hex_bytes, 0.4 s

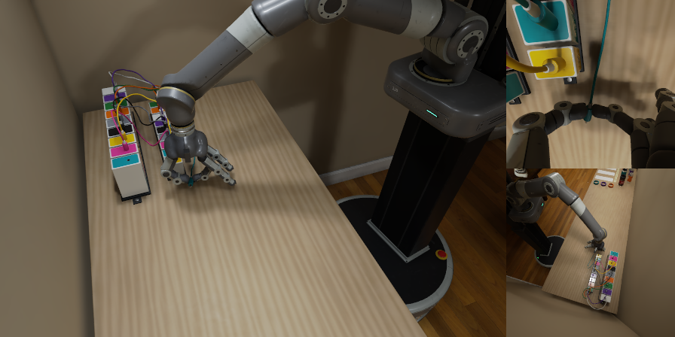R -178 778 743, 1 100 -6, 98 0 20, 5, tips 0 -17 156, 30 114 166, 0 11 158, -30 110 169. Base. Camera 813, 0 70 71, 100 0 0

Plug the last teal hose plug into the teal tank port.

7FE7FE7DC800800800FFF80080080080077E84A8008008008007A2831800800800
